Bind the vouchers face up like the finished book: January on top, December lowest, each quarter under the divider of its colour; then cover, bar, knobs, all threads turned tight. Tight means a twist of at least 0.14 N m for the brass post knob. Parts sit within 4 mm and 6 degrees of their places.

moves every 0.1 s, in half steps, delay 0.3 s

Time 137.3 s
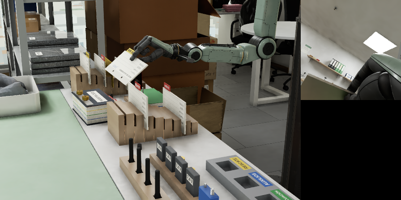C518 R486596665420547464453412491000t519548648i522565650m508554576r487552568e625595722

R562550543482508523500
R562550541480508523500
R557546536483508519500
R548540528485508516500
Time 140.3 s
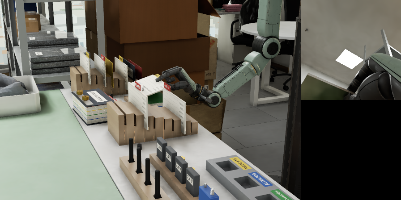C518 R510624682406509466484403518000t519548648i522565650m508555576r487552568e630595724

hold
hold
hold
hold
R500500502
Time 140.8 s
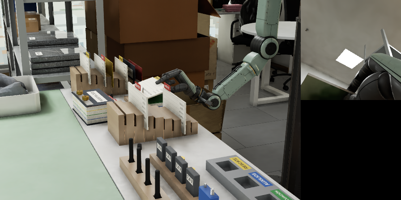C518 R510626682406510466484403518000t519548648i522565650m508555576r487552568e627595723

hold
R500500502
hold
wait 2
R500502500t505519493i504479491
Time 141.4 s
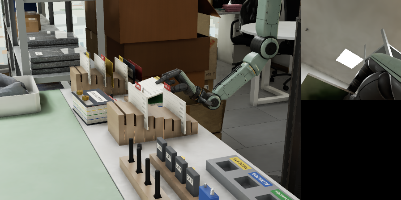C518 R510626682406510466483403518000t519548648i522565650m508555576r487552568e628595723

R500506500t500501500i500499500
R500508500t500499500i500501500
R500506500
R500506500t500500499i500500499
R504504501t501500499i500501499
R519500507t500497499i499505499m500500501r500500501
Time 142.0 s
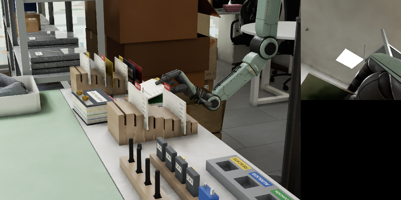C518 R510627682406510466484403518000t519546649i522567651m508555576r487552568e626595723

R533494512t501495500i499506500m500501504r500498505
R530472513500502498500t501494500m500498508r500497508
R516450513t501496501i500502501m500496507r500497508
R485440518503504492500m500498507r500499506
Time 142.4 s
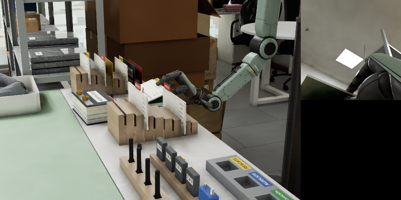C518 R511628683406510466483403518000t519544648i522568650m508555576r487552568e627595723

R453438525507508485500t500501501i500499500m500500506r500500504
R438442530508508479500t500502500r500500503
R435452538509510473500
R438458542511510471500
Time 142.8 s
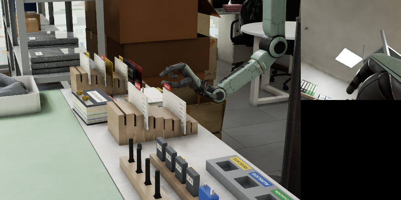C518 R514619686406513468480403517005t520538649i521573651m508551584r487548577e639594727

R444462543511508469500t500501500
R448468546509506469500m499500501
R452472547509506469500
R453474549510504467500
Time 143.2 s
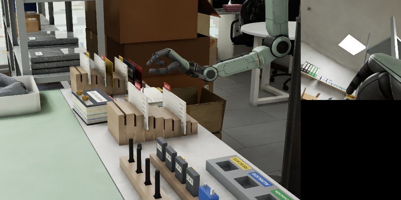C518 R500609694409533476463408512003t520540649i521572650m508552589r487548580e643594726

R455476547510502467500
R457476550510502467500
R459478550510502467500
R461480550510500467500
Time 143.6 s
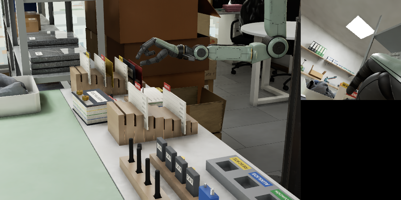C518 R490603703419556482442419507003t520540649i521572650m507552590r487548580e638595724

R461482548510498465500
R463484549510498463500
R463486549510498463500
R465488549510498463500
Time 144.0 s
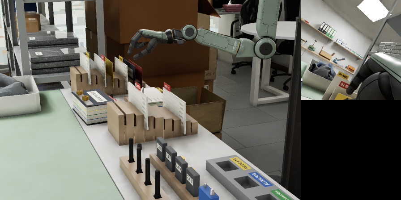C518 R481599714435575487424435501002t520541649i521572650m507552590r487548580e624595724

R466492547510496463500
R468496545508496463500
R468502545508496463500
R470512544508496463500
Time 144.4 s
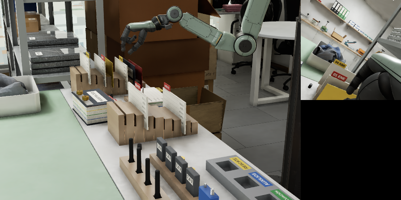C518 R474597725458591492409458495002t520541649i521572650m507552590r487548580e603592726

R476532534507496471500
R483552526506498479500
R493560515504498487500
R499556506
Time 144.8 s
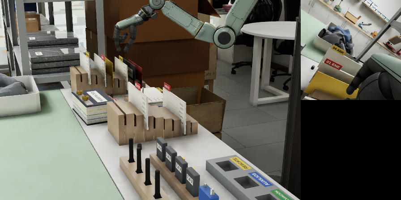C518 R468598735486599498402486490002t520541649i521572650m507552590r487548580e581583731

R500548500
R500536498
R500520498
R500508500
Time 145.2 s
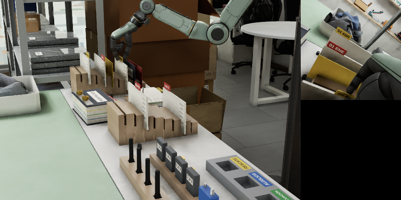C518 R466610739497600500401497488002t520541649i521572650m507552590r487549580e577581733

hold
Rm501500502
Rt500501500i500499500
Rt500504500i501496500
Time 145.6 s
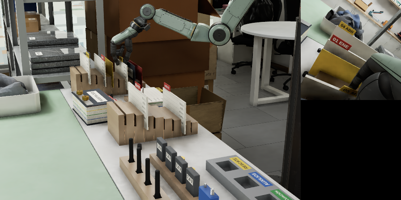C518 R466615739496600501401496488002t520541649i521572650m507552588r487548580e579581733

Rt500505500i501495500m500500501
Rt500505500i501495500m499500501
Rt499505500i500495500
Rt500505500i499500500
Rt500503499i500496499
Rt502517493i503481492m500500499r500500498
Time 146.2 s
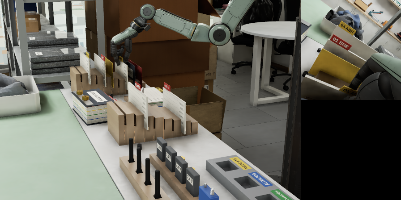C518 R466615739496600501401496488000t520545649i522568651m508552588r487549580e579582733

Rt504530485i506467483m500500497r500500496
Rt505537480i508461478m500500496
R500502498t506537481i508464480m500500496r500500496
R500490498i507464480m501500496r500500497
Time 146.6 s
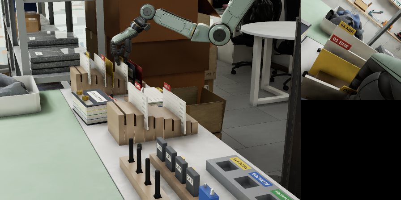C518 R466615739496600501401496488000t519547649i522566651m508552587r487549579e579582733

R500472498m501500496r500500497
R500460500m500500496r500501497
R500458500
R502472500m500501497r500501497
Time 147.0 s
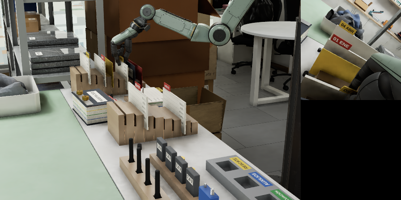C518 R466615739496600501401497488000t519548648i522565650m508552582r487549574e579582732

hold
Rm500501498r500501497
hold
R500498500
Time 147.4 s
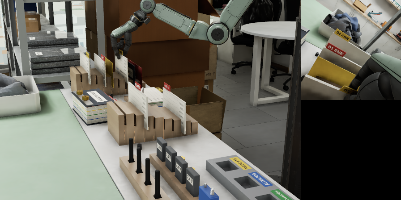C518 R466607739496600500401496488000t519548648i522565650m508553578r487550571e577580733

R500480500r500501499
R500454500
R501428492
R505410483
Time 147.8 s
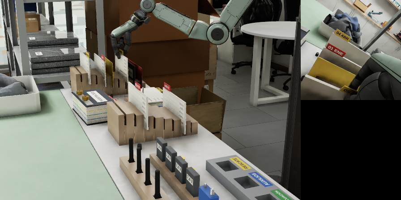C518 R466606739497600500401497488000t519548648i522565650m508554576r487551568e577580733

R514408464
R519414446
R524432431497500506500
R525448425495500515500
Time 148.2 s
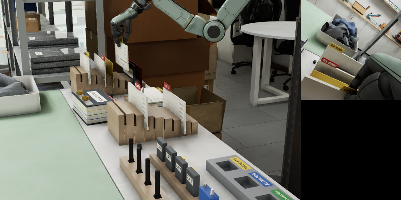C518 R467590736496600501401496488000t519548648i522565650m508554576r487551568e572578733

R526474431494498523500
R524494443493498531500
R520506453490498535500
R520512457490498535500
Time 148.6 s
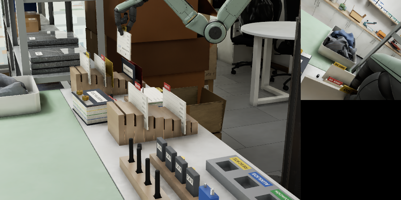C518 R472576721487599498401487488000t519548648i522565650m508554576r487551568e572578728

R521516459490498535500
R523520461490500537500
R525522462488500536500t507537482
R527524462488500536500
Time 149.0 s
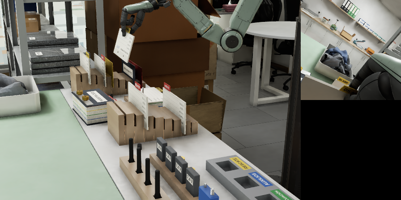C518 R475577711463592492408462489000t519548648i522565650m508554576r487551568e589587724

R528524464490498537500
R530526467490498535500
R530528467488500533500
R530530467488500533500
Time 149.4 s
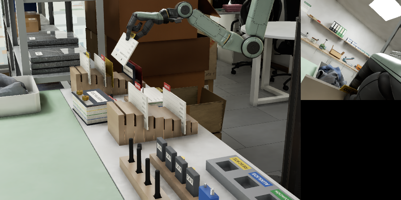C518 R480581702439578484422438493000t519548648i522565650m508554576r487551568e612594722

R532530467489498531500
R534534469489498531500
R534536469487498530500
R536542470487498528500
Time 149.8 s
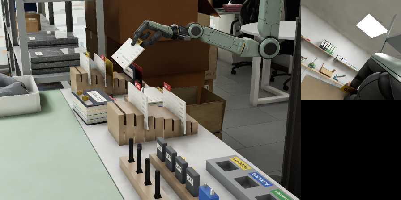C518 R486587694423559478440420498000t519548648i522565650m508554576r487551568e630595724

R537546472487498526500
R541550474487496526500t508536482
R546554477487496526500
R550558480488498524500
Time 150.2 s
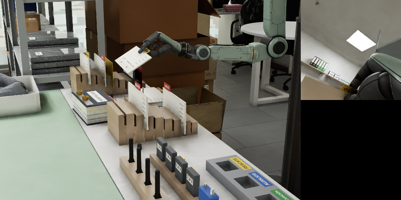C518 R494595688412539473458409506000t519548648i522565650m508554576r487551568e638595726

R545556485488498520500
R538548490489498514500
R530538493492498511500
R521528495494498509500
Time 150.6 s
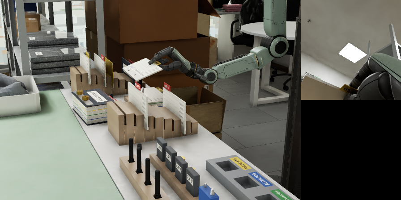C518 R504606684407519469475404514000t519548648i522565650m508554576r487551568e640594727

R511514498
hold
hold
hold
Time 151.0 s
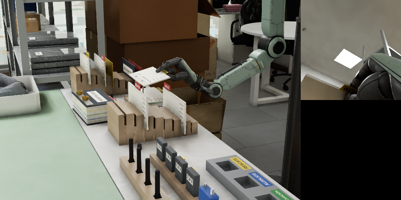C518 R511614682406510467483403520000t519548648i522565650m508554576r487551568e637595726

hold
hold
R500506500503500496500
R500514502505498493500
R500516502505498497500
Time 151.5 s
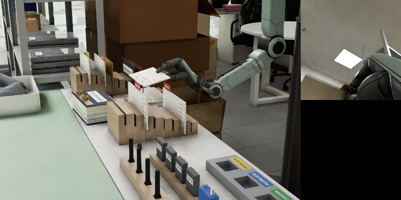C518 R511614682406510467483403520000t519548648i522565650m508554576r487551568e636595726

R500514502
R500512500
R500510498
R500510498
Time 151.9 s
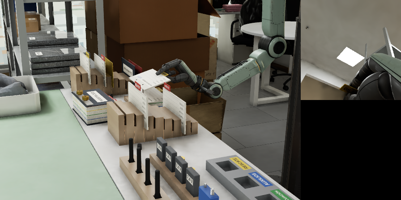C518 R511617683407514466480404517000t519548648i522565650m508554576r487551568e637595726

R500512500
R500520500
R500526500
R500524500
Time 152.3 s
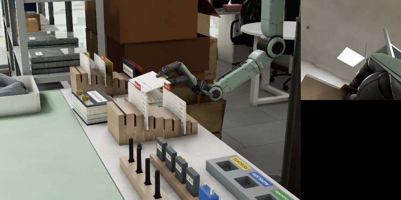C518 R511619682407514466480403517000t519548648i522565650m508554576r487551568e635595726

R500520500
R500512500
Rt509536481
hold
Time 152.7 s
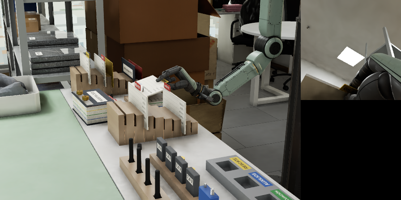C518 R511624682407513466480403517000t519548648i522565650m508554576r487551568e632595725

hold
R500504502t504519493i503480492
R500506502t500499500i500499500
R500506500i501500500
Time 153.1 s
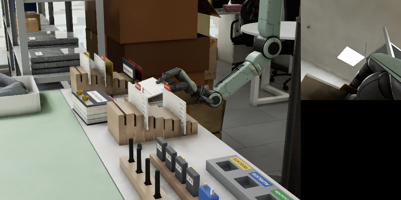C518 R510626682407514466480403517000t520549648i522565650m508554576r487551568e631595724

R500506498t500499500i500500499
R500506500i500500499
R502506502t501500500i500501500
R517500507t501496500i500504500m500500501r500500501
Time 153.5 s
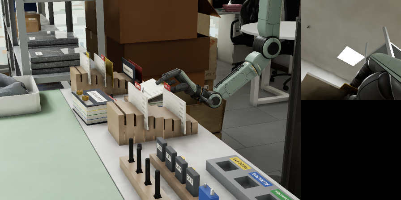C518 R510627683407514466480403517000t519546648i522567651m508554576r487551568e630595724

R531492511t500495500i499505500m500499506r500498505
R531474511500502498500t500494500m500499505r500499506
R516452511t500496500i499502500m500499509r500499506
R482436511503502492500r500499506
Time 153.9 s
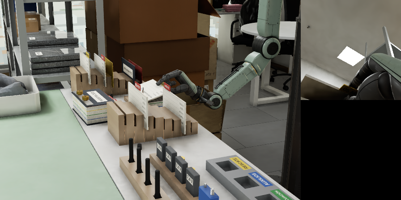C518 R512628683407514466480403517000t519545648i522568650m508554576r487551568e631595724

R445432515505504485500m500500506r500499506
R426434520507506481500r500499504
R419438525508506479500t501505499m500500503r500499502
R418446529508506475500t501507499
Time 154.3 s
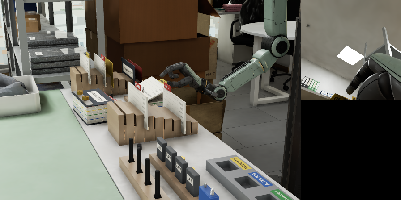C518 R514619686407517468477404516007t519536649i521572650m508552586r487550575e641594728

R420454529509506473500t501507499r500500501
R420460529509504473500t500503500
R417462533509504471500
R416464539511504469500t500499500
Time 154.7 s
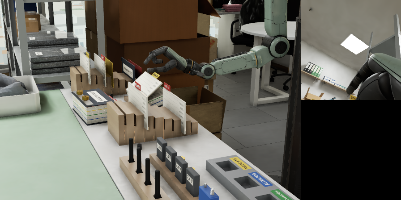C518 R497606691410535473461409511005t519538648i521572650m508552589r487548579e640594726

R416466539511502469500t500499500
R416468539510500467500
R414468540510500465500
R414470540512500466500
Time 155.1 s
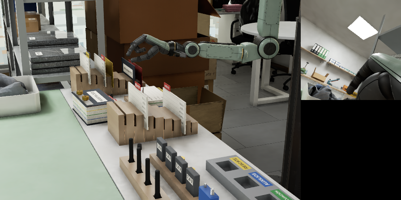C518 R479598697419555478443418506002t520541648i521572650m508552590r487549580e627595723

R420472539512498467500
R425474536510498467500
R427478534509498469500
R430480533509498469500
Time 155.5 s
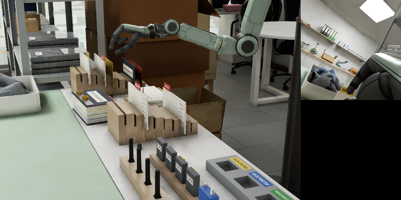C518 R460592706436575483424435499003t520540648i521572650m508552590r487549580e602592723

R432484533509498469500
R434486531509498469500
R440494530509498471500
R447502527508500475500
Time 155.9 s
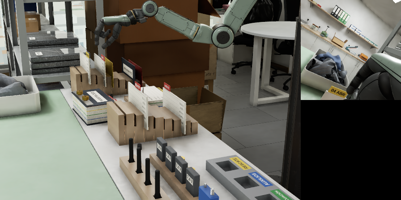C518 R445588714456589488411455493003t520540648i521572650m508552590r487549580e577581725

R451510526506500477500
R462530520505500481500
R473554514504500487500
R487564506
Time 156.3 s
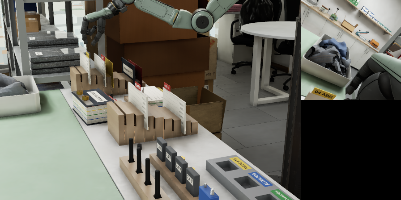C518 R432587721477597494403477490003t520540648i521572650m508552590r487549580e556564727

R498558502
R502548498
R502534498
R500518498
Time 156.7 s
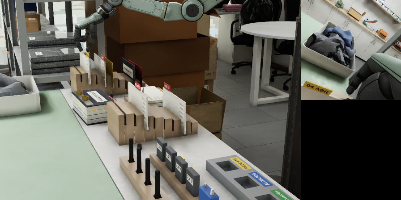C518 R426597724489599497401489489003t520540648i521572650m508552590r487549580e547554729

hold
R500502500
hold
hold
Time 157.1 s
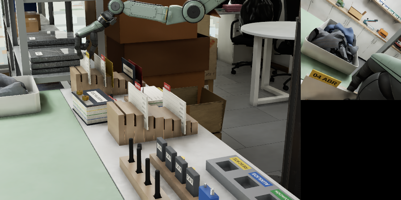C518 R426604724488599497401488489003t520540648i521572650m508552590r487549580e548555729

Rt500503500i501496500
Rt500504500
Ri501495500
Rt500504500i500495500
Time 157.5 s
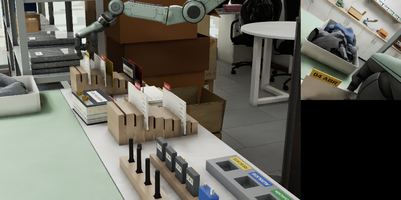C518 R426605724488599497401488489003t520540648i521572650m508552590r487549580e548556729

Rt500503500
Rt500504500i500496500
Rt501510497i502489496m500500499r500500499
Rt503524490i505475488m500500496r500500496
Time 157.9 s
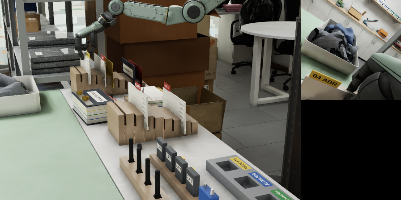C518 R426605724488599497401488489000t520545649i522567651m508552590r487549580e548556729

R500500500t505536481i508463478
R500498500t505536481i508464479m500500496r500500496
R500484500t505536482m500500496r500500497
R500466500m500500496r500500497
